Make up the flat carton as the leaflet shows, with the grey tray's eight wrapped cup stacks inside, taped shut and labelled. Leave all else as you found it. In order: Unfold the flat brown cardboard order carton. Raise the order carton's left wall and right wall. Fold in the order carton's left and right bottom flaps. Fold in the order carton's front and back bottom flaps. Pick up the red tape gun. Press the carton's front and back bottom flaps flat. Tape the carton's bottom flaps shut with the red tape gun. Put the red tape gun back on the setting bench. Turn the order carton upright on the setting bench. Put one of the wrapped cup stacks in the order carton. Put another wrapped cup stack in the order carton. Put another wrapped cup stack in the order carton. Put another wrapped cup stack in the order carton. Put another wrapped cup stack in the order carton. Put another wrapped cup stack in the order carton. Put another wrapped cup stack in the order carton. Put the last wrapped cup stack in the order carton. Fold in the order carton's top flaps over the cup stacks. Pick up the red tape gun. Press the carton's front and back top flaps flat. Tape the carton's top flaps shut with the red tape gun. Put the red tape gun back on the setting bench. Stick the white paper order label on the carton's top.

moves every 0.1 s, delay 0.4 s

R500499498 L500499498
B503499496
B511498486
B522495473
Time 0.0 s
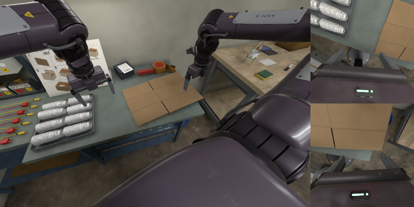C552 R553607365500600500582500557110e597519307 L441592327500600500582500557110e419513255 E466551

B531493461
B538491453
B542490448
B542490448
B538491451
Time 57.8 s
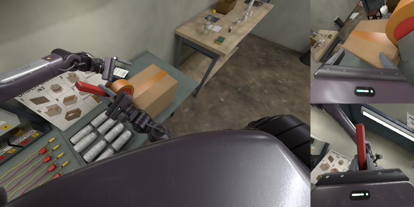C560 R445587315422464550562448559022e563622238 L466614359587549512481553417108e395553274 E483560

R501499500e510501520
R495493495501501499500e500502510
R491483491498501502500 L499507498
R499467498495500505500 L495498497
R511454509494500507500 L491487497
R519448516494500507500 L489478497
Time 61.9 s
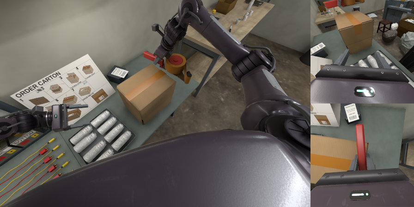C560 R502611380464590523554500584022e582566319 L421625304584541534530517406080e372553210 E483560

B500499501
B501494505
R501498498499499499500 B503486512
R503499499 B505476520
B507466528
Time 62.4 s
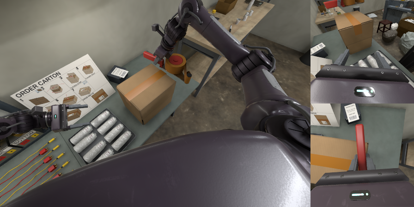C560 R502611380464590523554500584022e582566320 L420625304584541534530517406080e372553210 E483560

B509458535
B511451540
R502498499 B513446544
B514442549
B515440551
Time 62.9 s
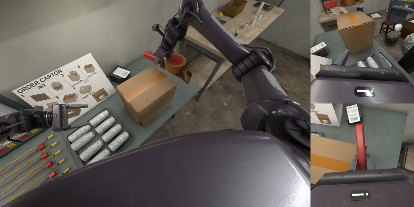C560 R503611381464591522553500585022e583566320 L421625304584541534530517406080e373553211 E483560

B515439552
B515438552
B514440551
B513444547
B512448543
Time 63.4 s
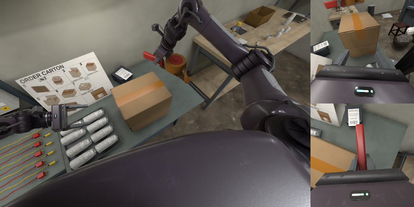C560 R502611380464591522553500585022e582566320 L420625304584541534530517406080e372553210 E483560

B511453539
B509461534
B507470526
B505478518
B502488510
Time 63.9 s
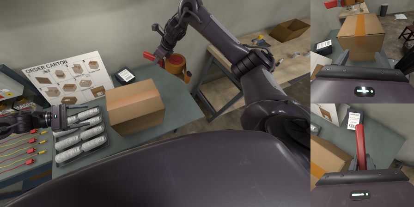C560 R502611380464591522553500585022e580566317 L420625304584542534530517406080e369553211 E483560

hold
hold
hold
hold
hold
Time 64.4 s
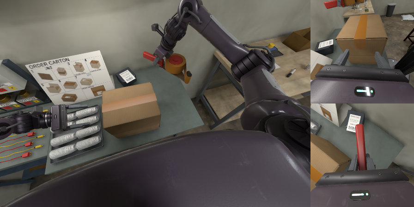C561 R502611380464591522553500585022e581566319 L420625303584542534530517406080e371553209 E483560

hold
hold
hold
hold
hold
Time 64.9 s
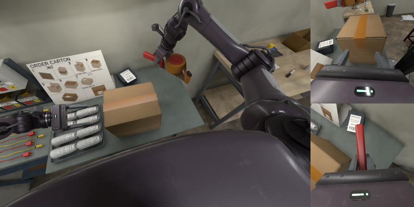C560 R502611380464591522553500585022e582566320 L420625304584541534530517406080e372553210 E483560

R501513504e498498501
R500529510e498497501
R501542516e495501501
R501550519500501499500e488509502
R500554519
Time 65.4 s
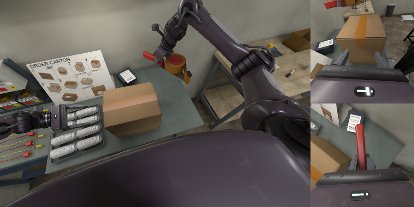C560 R502613381464591522553500585022e582566320 L420625304584541534530517406080e372553210 E483560

R500554519
R500554519500502499500
R500554518
R501553515500501498500
R501549511500501498500
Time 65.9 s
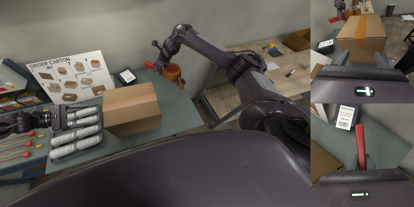C560 R501641391464591522553501585022e576571320 L420625304584542534530517406080e372553210 E483560

R501541505
R502533500
R502522497
R502513497500500500538
R502505497
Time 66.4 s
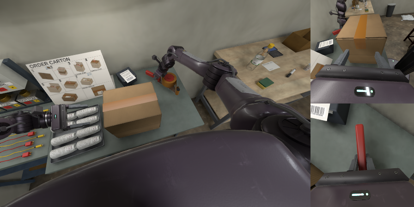C560 R501669399464591523555501584022e557579320 L421625304584542534530517406080e372553210 E483560

hold
R502501496
hold
hold
hold
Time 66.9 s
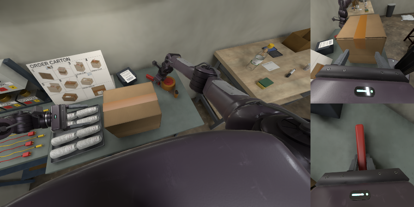C560 R501676401464590523555500584031e548581320 L421625304584541535530517406080e372553210 E483560

hold
hold
hold
hold
R506487493500500500520
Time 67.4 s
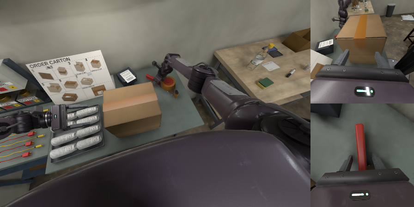C560 R501677400464591523555501584060e546581320 L421625304584541534530517406080e372553210 E483560

R511475490
R518464486501499502500
R518459480502496504500
R518462470504490507500
R517468459505483512500
R517472452506478515500
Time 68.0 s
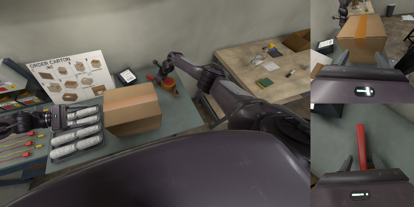C560 R504670398464591523555500584062e566581319 L421625304584541534530517406080e373553210 E483560

R517472448507476517500
R517472446508475518500
R518471446508475518500
R518471446508475518500
R518472445508475518500
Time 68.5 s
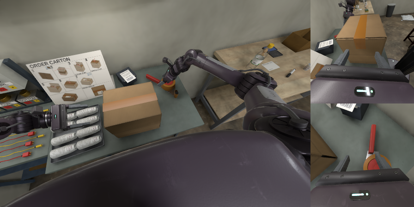C560 R513651378442580518530500595080e599578304 L420625304584541534530517406080e372553210 E483560

R512480450506478518500 L501506501501501498500
R504490457504482518500 L502515503501502496500
R491505468501488518500e498506499 L504526507502504493500
R481517477497494517500e489522507 L505534511503505490500
R479520484496497515500 L505534510503504490500
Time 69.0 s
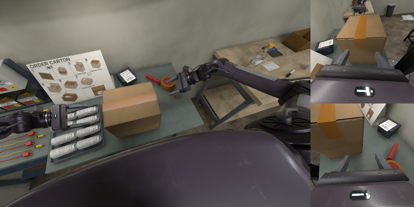C560 R522637349417556495486488598080e617567289 L420625305584541534530517406080e372554212 E483560

R483517487497498512500 L504528507502503492500
R491509490499499507500 L503516502501502496500
hold
R501499498500500501500 L501498498501500500500
L500499499
